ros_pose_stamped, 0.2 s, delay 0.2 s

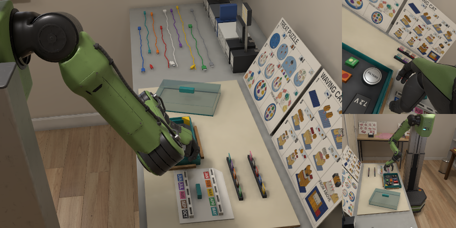R 289 -424 890, 1 6 -100, -10 -99 -6, 52, tips 15 13 124, 23 80 125, 6 81 125, -10 40 66. Base. Camera -821 -356 1789, 83 -4 -55, -8 -100 -5
pose: {position: {x: 0.2891, y: -0.4239, z: 0.8904}, orientation: {x: -0.998, y: 0.050, z: -0.002, w: 0.028}}
gripper: {position: 0.0521}
thumb: {thumb_x: 0.0147, thumb_y: 0.0134, thumb_z: 0.1241}
index: {index_x: 0.0235, index_y: 0.0804, index_z: 0.1249}
middle: {middle_x: 0.0062, middle_y: 0.0806, middle_z: 0.1248}
ring: {ring_x: -0.0099, ring_y: 0.0404, ring_z: 0.0659}
base: {forward: 0.0000, left: 0.0000, turn_left: 0.000}

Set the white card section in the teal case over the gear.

pose: {position: {x: 0.2683, y: -0.4333, z: 0.8857}, orientation: {x: -0.999, y: 0.038, z: 0.024, w: 0.019}}
gripper: {position: 0.0526}
thumb: {thumb_x: 0.0146, thumb_y: 0.0136, thumb_z: 0.1241}
index: {index_x: 0.0235, index_y: 0.0806, index_z: 0.1250}
middle: {middle_x: 0.0063, middle_y: 0.0809, middle_z: 0.1252}
ring: {ring_x: -0.0099, ring_y: 0.0406, ring_z: 0.0652}
base: {forward: -0.0001, left: 0.0000, turn_left: 0.002}
